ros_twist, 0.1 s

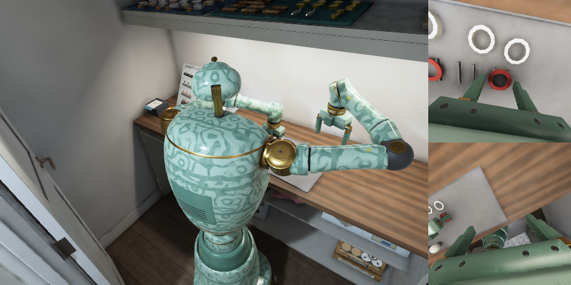R 370 -336 1087, -2 0 -100, -39 -92 1, 110. L 473 -50 872, -1 1 -100, -24 -97 -1, 60. Base. Camera -541 -443 1772, 62 48 -63, 54 -83 -10

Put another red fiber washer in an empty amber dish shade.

right_twist: {linear: {x: 0.000, y: 0.000, z: 0.000}, angular: {x: 0.00, y: 0.00, z: 0.00}}
right_gripper: {position: 0.110}
left_twist: {linear: {x: 0.003, y: 0.001, z: -0.014}, angular: {x: 0.00, y: 0.00, z: 0.00}}
left_gripper: {position: 0.060}
cmd_vel: {linear: {x: 0.000, y: 0.000}, angular: {z: 0.00}}
